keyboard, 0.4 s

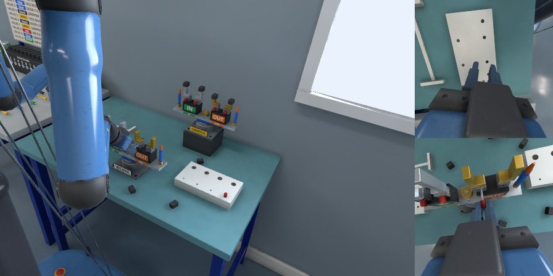R -227 642 856, 28 79 55, 89 0 -46, 11. L -564 675 1117, 24 94 -24, -70 0 -71, 25. Base. Camera 779, 5 55 84, 100 -10 0

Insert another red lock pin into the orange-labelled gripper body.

R> d1 w4 x11
